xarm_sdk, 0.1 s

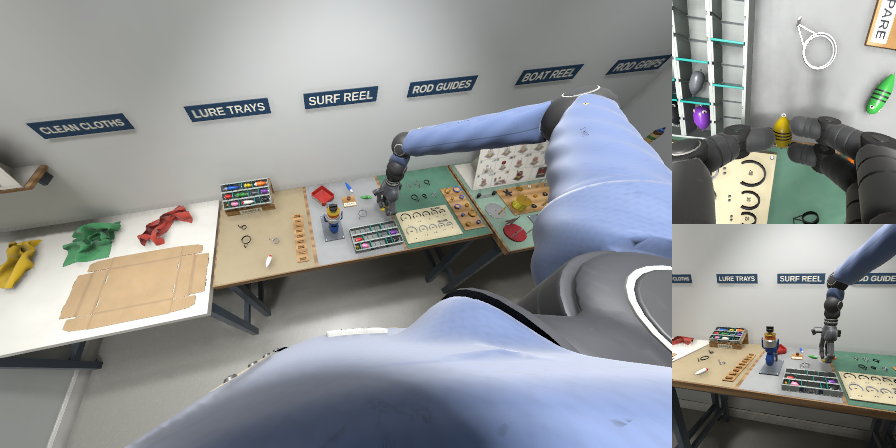R 713 -430 64, 0 0 -100, 100 2 0, 13, tips 0 -20 159, 15 15 161, -15 15 161. Head -15 56. Camera 126 -27 936, 54 -14 -83, -26 -97 0
arm.set_servo_cartesian([713.1, -429.5, 63.7, -179.9, -0.1, 90.9])
arm.set_gripper_position(72)
arm.move_thumb(0.0, -20.5, 159.0)
arm.move_index(15.2, 14.9, 160.6)
arm.move_middle(-15.2, 14.9, 160.6)
head.move(-15.1, 56.1)

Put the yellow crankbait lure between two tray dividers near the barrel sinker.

arm.set_servo_cartesian([705.1, -421.1, 68.1, -179.4, -0.4, 110.4])
arm.set_gripper_position(0)
arm.move_thumb(0.0, -13.1, 155.3)
arm.move_index(15.2, 8.0, 156.6)
arm.move_middle(-15.2, 9.0, 157.9)
head.move(-15.0, 56.1)
